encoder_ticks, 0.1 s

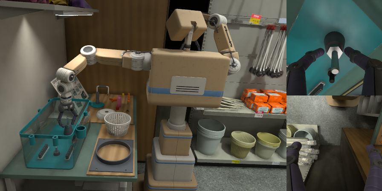R joints 155 -11 -144 65 -68 83 60, 390 -119 474, 0 0 -100, 0 100 0, 126, tips 0 -74 146, 0 74 147. L joints 106 75 104 83 62 7 -119, -68 679 67, 0 0 -100, 64 -77 1, 39, tips 0 28 146, 0 -28 147. Torso joints 524. Base. Camera -1168 314 711, 93 -6 -37, -4 -100 7
3810,1919,415,2791,1275,2989,2727,126,0,-74,146,0,74,147,3251,2897,3235,2992,2757,2129,695,39,0,28,146,0,-28,147,524,0,0,2048

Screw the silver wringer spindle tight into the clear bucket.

3810,1919,415,2791,1275,2989,2727,126,0,-74,146,0,74,147,3298,2900,3207,2998,2739,2138,1001,40,0,29,146,0,-28,146,524,0,0,2048
